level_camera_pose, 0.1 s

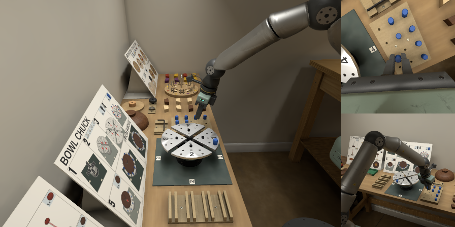R 111 477 814, -24 97 10, 38 0 92, 15. Base. Camera 556, -1 50 87, 100 2 0
R528619454476597510538500592015 B500500500

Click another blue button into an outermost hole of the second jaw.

R528611441476597508531500595000
